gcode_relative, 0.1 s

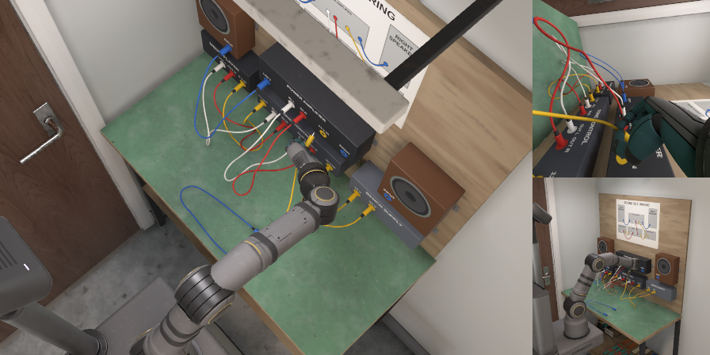R 601 135 245, 64 26 -72, -4 95 31, 0, tips 12 32 90, 16 44 92, 6 38 52. Base. Camera 106 -277 1593, 26 29 -92, 74 -67 0

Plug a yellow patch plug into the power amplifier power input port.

G4 P0
